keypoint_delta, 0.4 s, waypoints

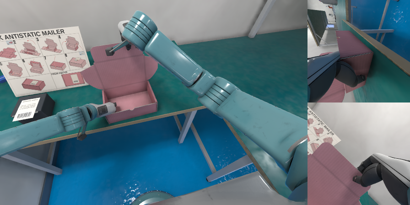R -106 272 506, -13 89 45, -30 -46 83, 0, tips 15 40 124, 21 55 125, 4 54 125. L -227 523 384, -29 68 67, -94 -6 -35, 4, tips 16 -34 123, 20 -53 125, 5 -53 125. Base. Head -14 52. Camera 547, 0 78 62, 100 0 0

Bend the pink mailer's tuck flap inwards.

R499500502500500500500500500t502519492i499488495m501494497 L498508499504497505495497502t502480493i500510496m500505498 B500500500
